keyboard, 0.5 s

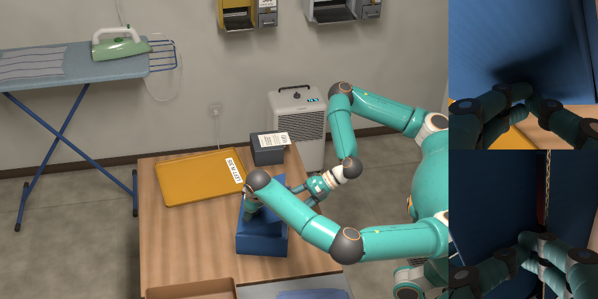R 147 1291 1362, -83 54 -14, 55 83 -9, 0, tips 0 -2 144, 12 4 146, -12 4 146. L 32 1267 1322, -7 89 45, -51 35 -78, 0, tips 0 10 144, 12 0 145, -12 -2 145. Base. Camera 2197, -3 61 79, 100 4 0

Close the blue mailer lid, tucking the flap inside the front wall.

R> d2 f5 thumb 0 -3 1 index 0 2 0 middle 0 2 1 L> d1 f2 k1 thumb 0 -3 -1 index 0 2 0 middle 0 3 -1
